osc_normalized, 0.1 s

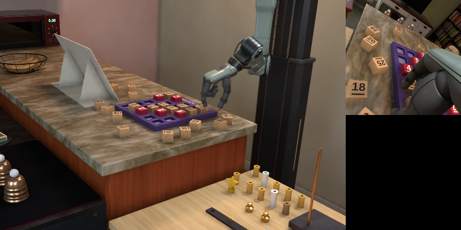R 499 137 74, 9 -5 -99, 89 -44 10, 26, tips 19 25 148, 20 87 150, 8 52 90, -13 48 80. Base. Camera 1623 1278 585, -59 -73 -33, -78 62 4

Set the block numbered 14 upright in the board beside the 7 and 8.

[-0.053, 0.086, -0.023, 0.007, -0.001, -0.054, 0.55, 0.000, 0.000, 0.000, 0.000, 0.000, 0.000, 0.000, 0.000, 0.000, 0.000, 0.000, 0.000, 0.000, 0.000, 0.000]
